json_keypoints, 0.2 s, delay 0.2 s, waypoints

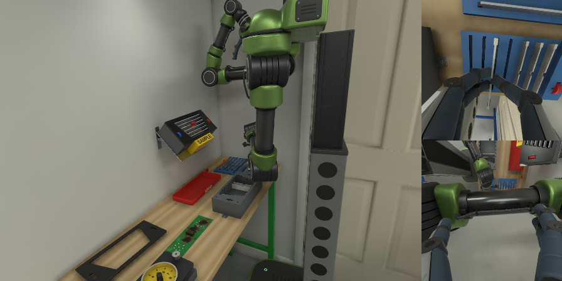R 253 -231 1513, 0 0 -100, 100 0 0, 126, tips 0 -75 146, 12 74 147, -12 74 147. L 216 -233 921, 0 0 -100, -12 -99 0, 0, tips 0 7 144, 12 -7 146, -12 -7 146. Base. Camera -54 969 1471, 40 -86 -31, -92 -40 -7
{"right": {"points": [253.2, -231.0, 1633.2, 179.9, -230.7, 1513.3, 326.0, -230.7, 1513.0], "thumb": [0.0, -74.9, 145.6], "index": [11.5, 73.6, 146.7], "middle": [-11.5, 73.6, 146.7]}, "left": {"points": [215.7, -232.8, 1041.1, 214.5, -242.9, 921.1, 216.8, -223.1, 921.1], "thumb": [0.0, 7.1, 144.4], "index": [11.5, -6.8, 146.3], "middle": [-11.5, -7.1, 145.9]}, "base": [0.0, 0.0, 0.000]}

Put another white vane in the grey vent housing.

{"right": {"points": [253.1, -230.4, 1633.3, 179.9, -230.4, 1513.3, 326.0, -230.4, 1513.2]}, "left": {"points": [227.8, -115.6, 1078.9, 226.7, -124.8, 958.9, 229.1, -104.9, 959.0], "thumb": [0.0, -7.7, 137.1], "index": [11.5, 6.2, 140.5], "middle": [-11.5, 4.1, 140.9]}, "base": [-0.4, 0.1, 0.000]}
